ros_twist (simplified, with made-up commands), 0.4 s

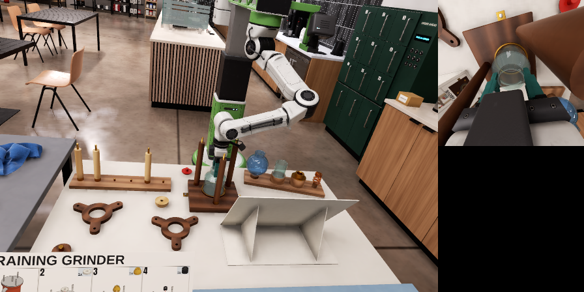R 656 -180 139, 0 0 -100, -100 6 0, 53. Base. Camera 1695 -423 818, -86 20 -47, 14 98 15

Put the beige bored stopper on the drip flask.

twist: {linear: {x: 0.000, y: 0.000, z: 0.000}, angular: {x: 0.00, y: 0.00, z: 0.00}}
gripper: {position: 0.071}
cmd_vel: {linear: {x: 0.000, y: 0.000}, angular: {z: 0.000}}
